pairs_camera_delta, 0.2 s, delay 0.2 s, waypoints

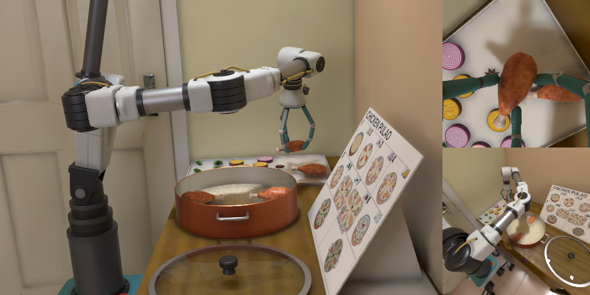R 236 -3 1773, 6 91 40, 37 35 -86, 52, tips 0 -33 199, 28 17 199, -27 16 199. Base. Camera 549, -7 -97 -25

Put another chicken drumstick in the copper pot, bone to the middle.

position x=-67 y=+5 z=-91 rotation rx=-1.9 ry=-22.1 rz=-5.2 grip=-15 thumb thumb_x=+0 thumb_y=+8 thumb_z=-2 index index_x=-7 index_y=-7 index_z=-1 middle middle_x=+7 middle_y=-6 middle_z=-1 | base forward=+0 left=+1 turn_left=+0.0
